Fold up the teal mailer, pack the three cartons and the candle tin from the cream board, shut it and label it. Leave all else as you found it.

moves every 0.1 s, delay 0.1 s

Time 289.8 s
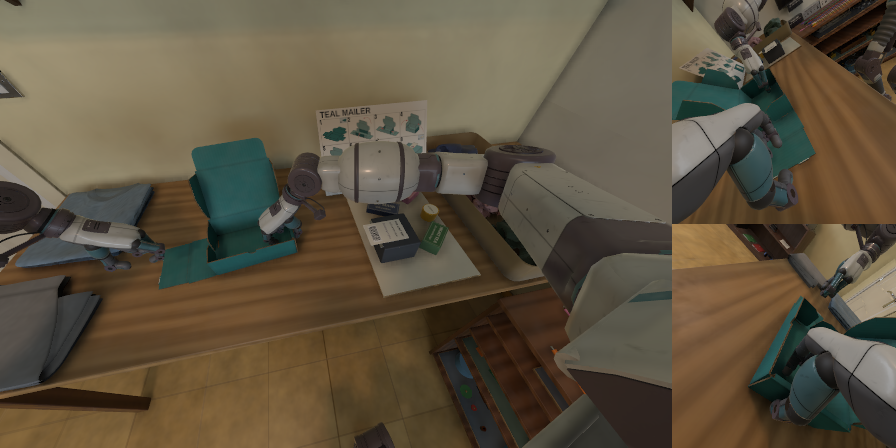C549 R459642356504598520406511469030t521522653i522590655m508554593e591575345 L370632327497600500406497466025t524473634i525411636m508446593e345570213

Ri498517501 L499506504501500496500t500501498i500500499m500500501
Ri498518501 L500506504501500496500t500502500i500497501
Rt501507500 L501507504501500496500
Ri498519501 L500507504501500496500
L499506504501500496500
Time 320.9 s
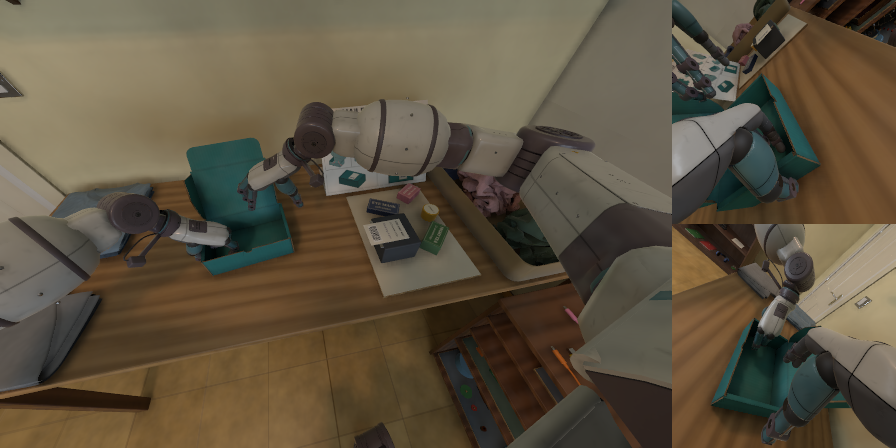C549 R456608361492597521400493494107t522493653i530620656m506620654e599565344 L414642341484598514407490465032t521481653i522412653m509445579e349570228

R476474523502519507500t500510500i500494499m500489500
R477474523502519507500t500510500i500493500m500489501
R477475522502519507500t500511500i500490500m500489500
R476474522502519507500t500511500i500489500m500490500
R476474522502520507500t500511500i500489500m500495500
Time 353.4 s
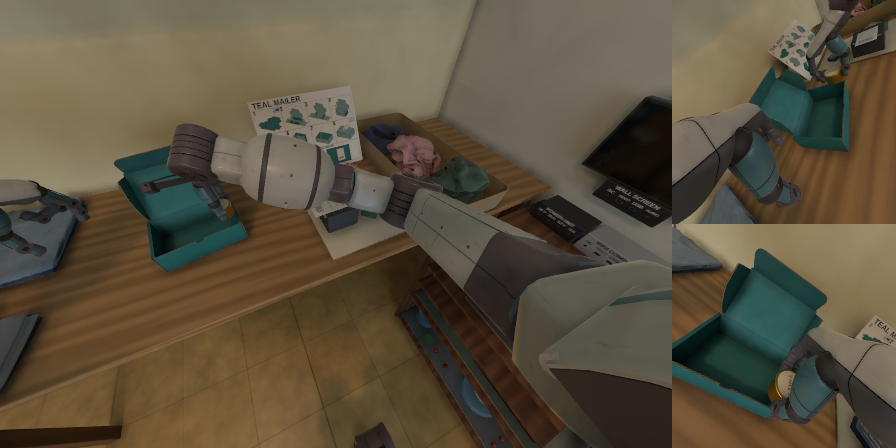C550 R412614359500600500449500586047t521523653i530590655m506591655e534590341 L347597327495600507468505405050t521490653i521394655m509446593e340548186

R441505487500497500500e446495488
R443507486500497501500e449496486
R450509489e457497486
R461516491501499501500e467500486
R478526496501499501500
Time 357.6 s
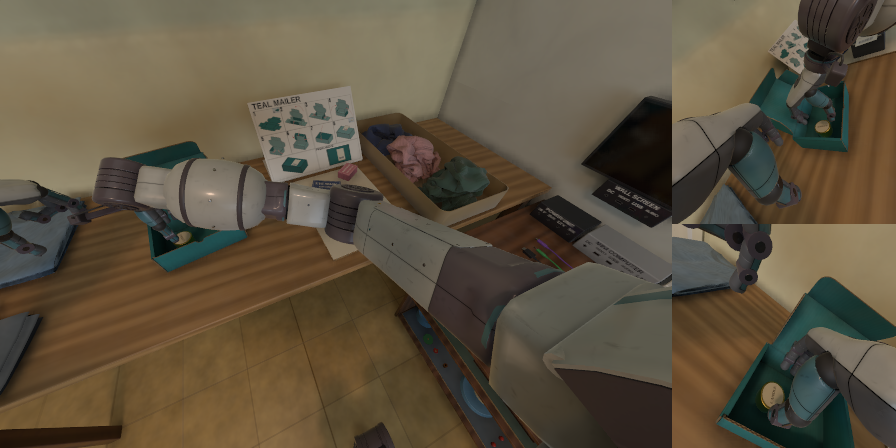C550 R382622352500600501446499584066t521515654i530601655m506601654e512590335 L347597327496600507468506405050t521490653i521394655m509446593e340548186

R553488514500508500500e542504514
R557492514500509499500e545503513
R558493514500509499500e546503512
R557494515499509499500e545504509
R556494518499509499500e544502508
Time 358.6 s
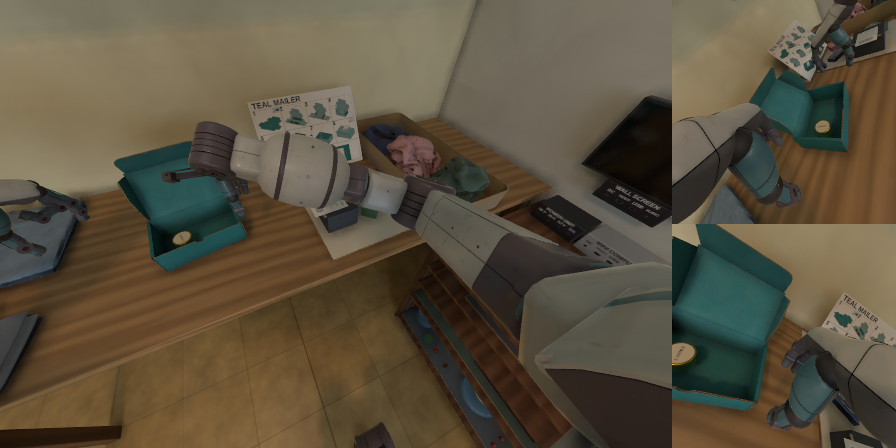C550 R432614370499600501471499596077t521509654i530607655m506607654e552592342 L347597327495600507468506405050t521490653i521394655m509446593e340548186

R546501538500509499500e535495501
R546499538500509500500e534494500
R547500537500509500500e533495499
R546499538500510500500e531494499
R546500538500509499500e529493498
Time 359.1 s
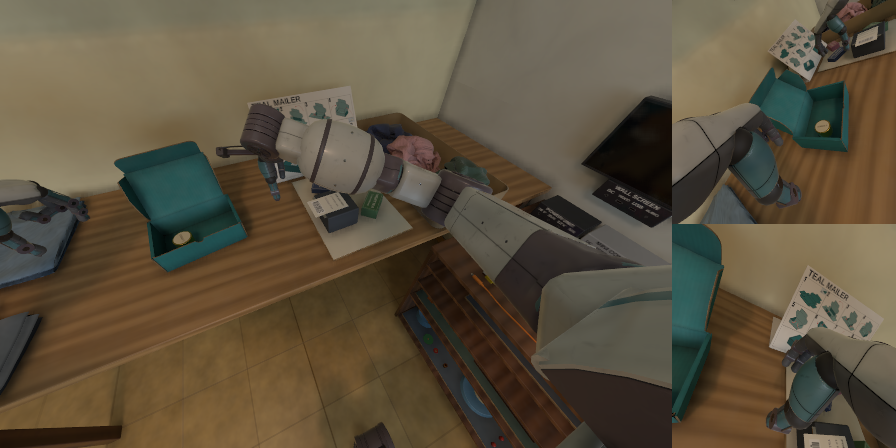C550 R458613390499600500488500599082t521507654i530609655m506609654e573589342 L347597327495600507468506405050t521490653i521394655m509446593e340548186

R546500538500509499500e528493498
R546499538501509500500e527492497
R546500538501509500500e526493497
R545499538501509500500e523492497
R539509532500508500500e519497496
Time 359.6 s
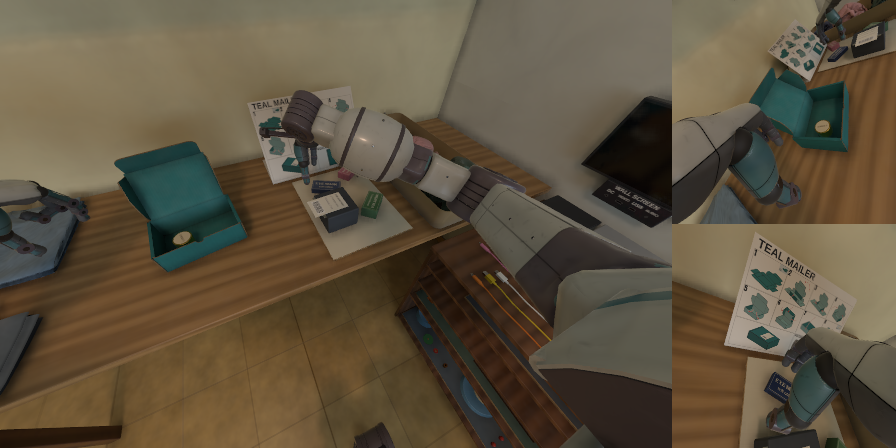C550 R481613410500600500504500600082t521507654i530609655m506609654e586586341 L347597327495600507468506405050t521490653i521394655m509446593e340548186

R527520522500505500500
R514524511500503499500
R505514504
R500503501501500500500
hold
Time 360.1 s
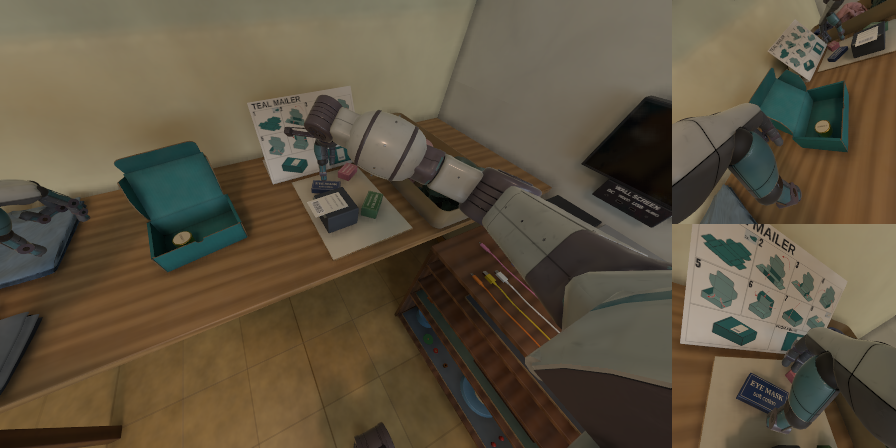C550 R491620418500600499511501599082t521507654i530609655m506609654e589587339 L347597327495600507468506405050t521490653i521394655m509446593e340548186

hold
R499516502500498500500
R497532503500496500500
R497545502500496500500e501514493
R498542501e502513493
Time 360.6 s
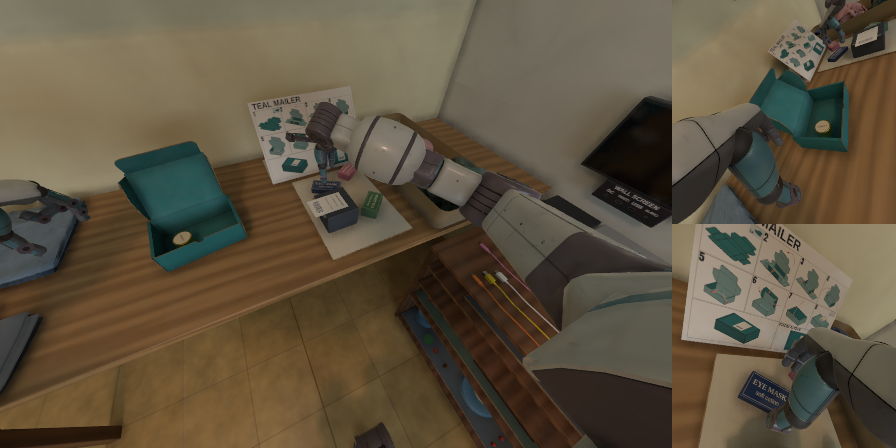C550 R490626418500600500508500600082t521507654i530609655m506609654e590589338 L347597327495600507468506405050t521490653i521394655m509446593e340548186

R500535500
R500524499
R500511500
R500505500
hold
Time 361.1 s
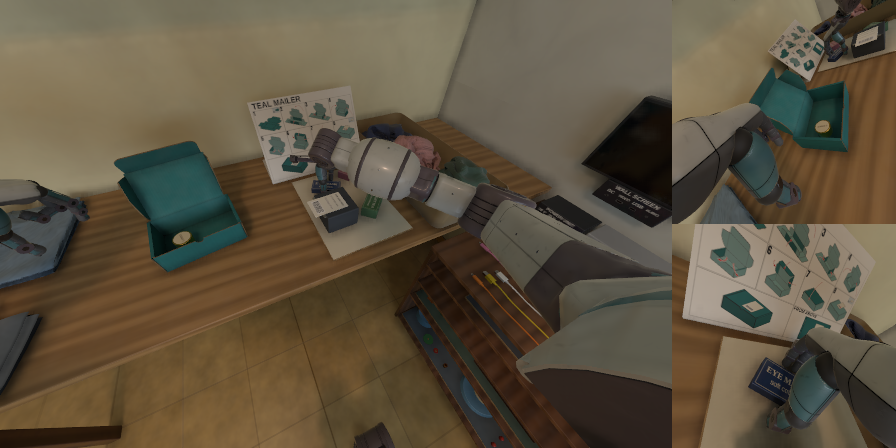C550 R490641418500600500506500600082t521507654i530609655m506609654e590594336 L347597327495600507468506405050t521490653i521394655m509446593e340548186

Rt500501500i500498500m500498500
Rt500505500i500495500m500495500
Ri500495500
Ri500495500m500495500
Rt500503500i500495500m500495500
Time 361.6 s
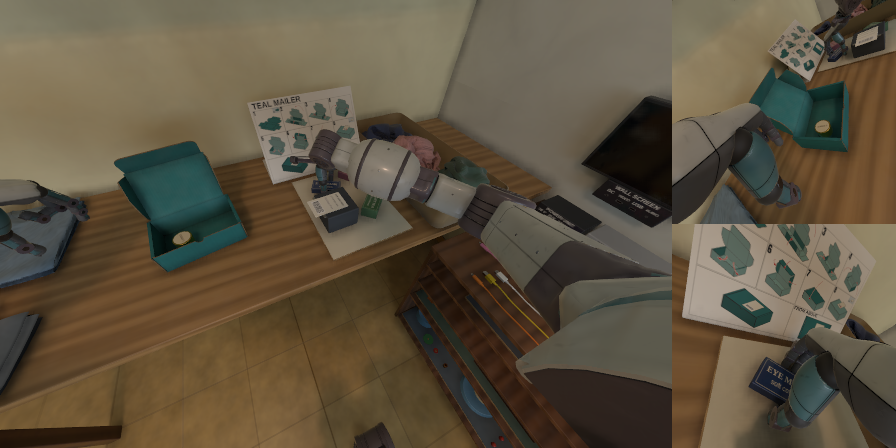C550 R490641419500600500506500600073t521511654i530604655m506604654e590594336 L347597327495600507468506405050t521490653i521394655m509446593e340548186

Rt500503500i500495500m500495500
Rt500503500i500495500m500495500
Rt500504500i500495500m500495500
Rt500504500i500495500m500495500
Rt500504500i500495500m500495500
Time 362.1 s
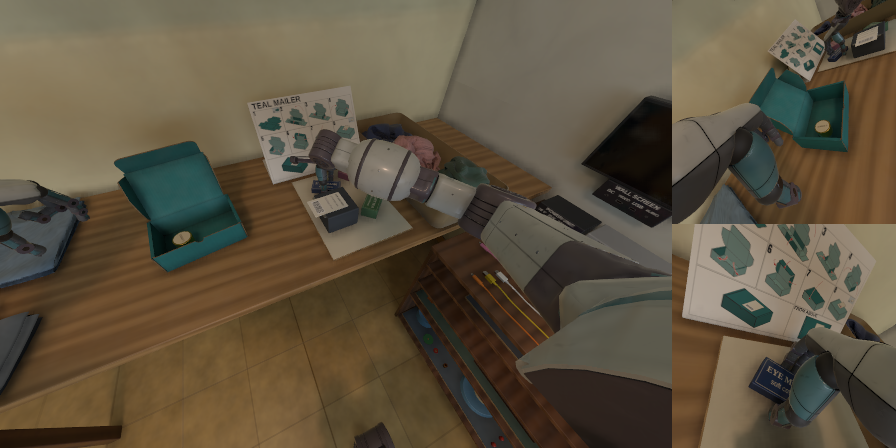C550 R490641419500600500506500600061t521515654i530597655m506597654e590594336 L347597327495600507468506405050t521490653i521394655m509446593e340548186

Rt500504500i500495500m500495500
Rt500504500i500495500m500495500
Rt500500499i500495500m500495500
Rt500504500i500498500m500499500
Rt500512499i500495499m500499499
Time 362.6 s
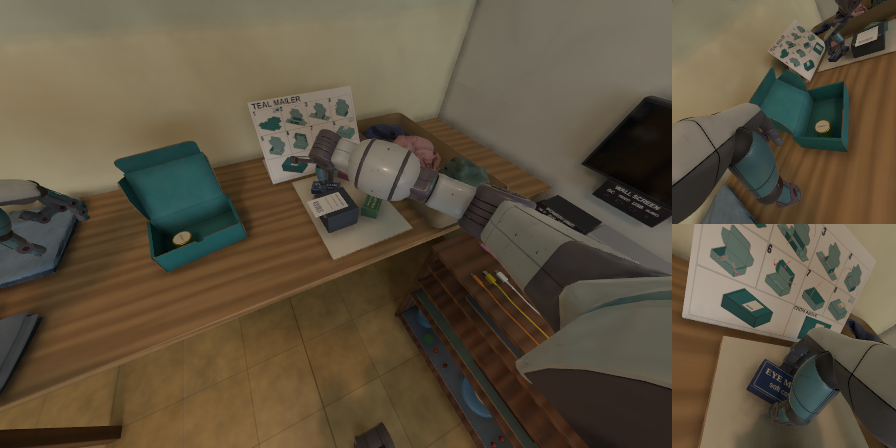C550 R490641419500600500506500600053t521517653i530591655m506590655e590594336 L347597327495600507468506405050t521490653i521394655m509446593e340548186

Rt501519498i500492498m500497499
Rt501519497i500490498m500495499
Rt501519497i500487498m500492499
Rm500492498
hold
hold
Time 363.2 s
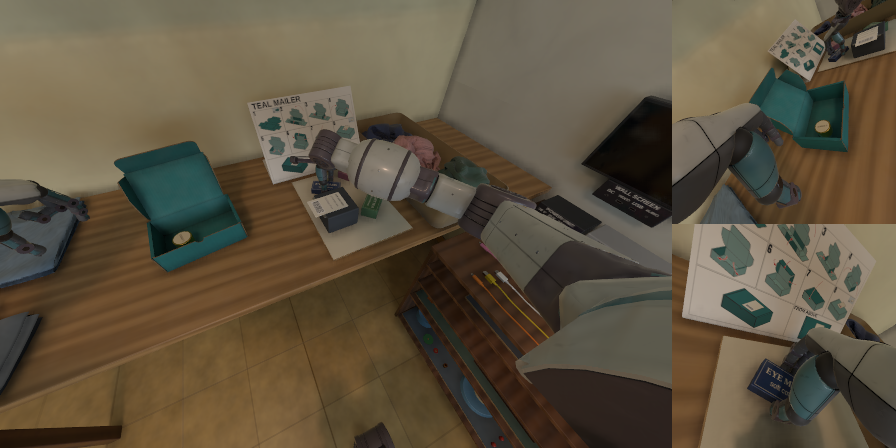C550 R490641419500600500506500600050t521521653i530591655m506591655e590594336 L347597327495600507468506405050t521490653i521394655m509446593e340548186

R498477498
R495454496e499484509
R492439495e497478512
R490445491500499500500e494480511
R482458485500496500500e490487509
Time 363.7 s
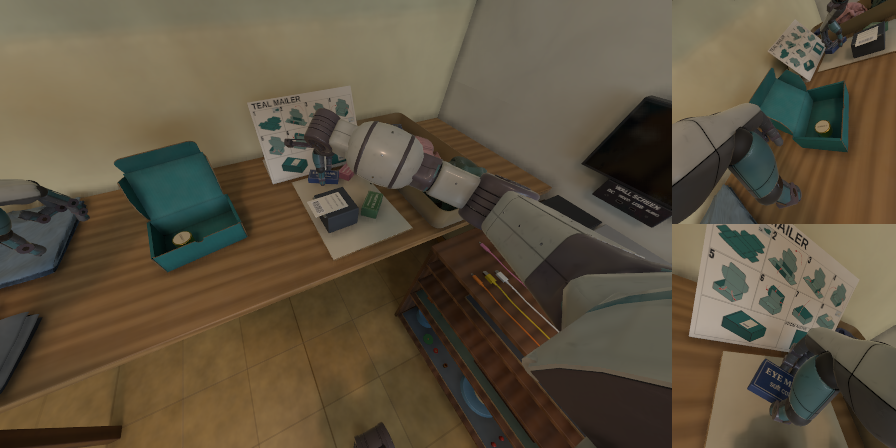C550 R487622417500600501506499600050t521521653i530591655m505591654e589588339 L347597327495600507468506405050t521490653i521394655m509446593e340548186

R472474477499493500500e486494507
R462489469499491499500e481502505
R457495464500489499500e479504504
R455500461500488500500e477506503
R455500461499488500500e476506503
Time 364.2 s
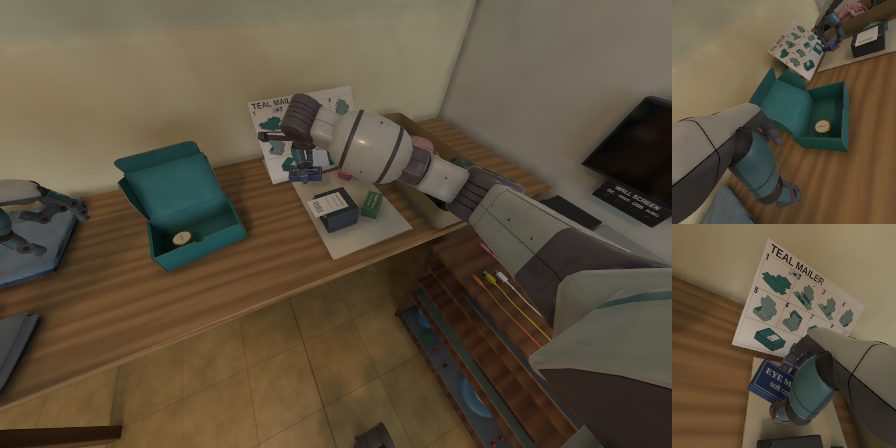C550 R471615403500600501492499600050t521521653i530591655m505591654e582587341 L347597327495600507468505405050t521490653i521394655m509446593e340548186

R455499462499488500500e474506503
R455500462500488500500e472505502
R454499462500488500500e472505501
R454500461499488500500e470505501
R455500462499488500500e469505501
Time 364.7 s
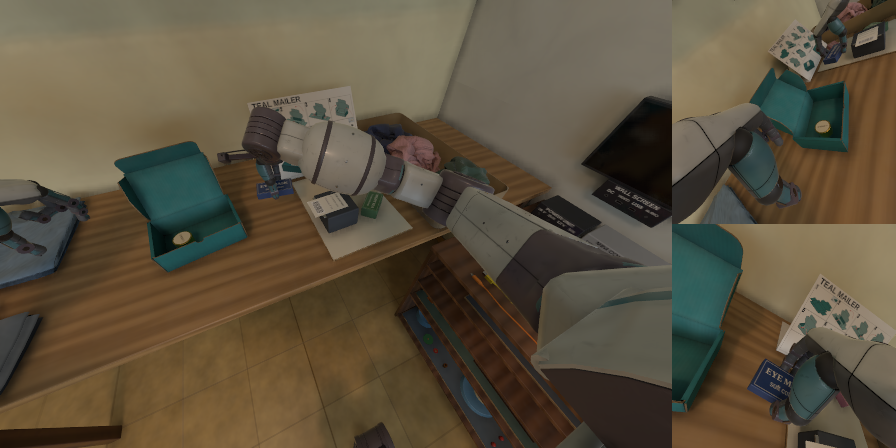C550 R449615384500600501472499596050t521521653i530591655m505591654e569590343 L347597327495600507468506405050t521490653i521394655m509446593e340548186

R455500462500488501500e468505500
R455500464500489501500e467504499
R454501467500489501500e464503498
R451502475499490500500e460500498
R448505484499492500500e457499497
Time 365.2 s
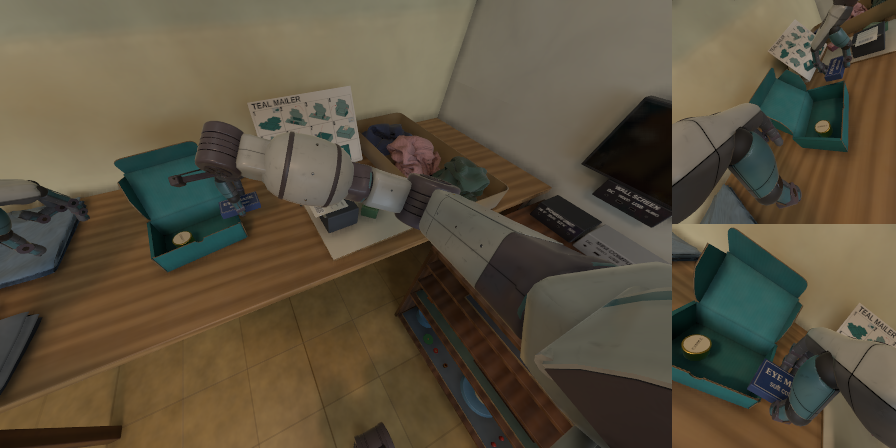C550 R426615366500600501453500588050t521521653i530591655m505591654e552592342 L347597327495600507468505405050t521490653i521394655m509446593e340548186

R445507495500494500500e454497496
R446511501500495501500e455498494
R457515505e466501493
R472522504500498501500e480506492
R488530503501499501500e494511492
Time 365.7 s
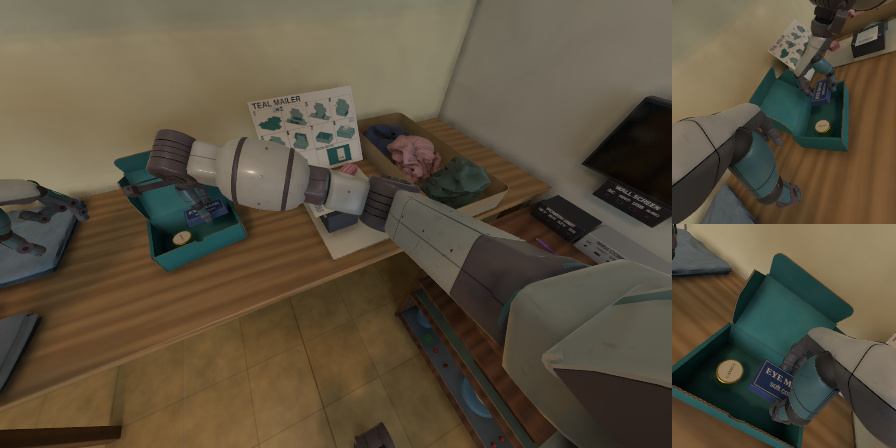C550 R401621364501600499445501584050t521521653i530591655m505591654e528591339 L347597327495600507468505405050t521490653i521394655m509446593e340548186

R498535502e503515492
R502537502e507517493
R502536501e507516493
R501529500
R499520499
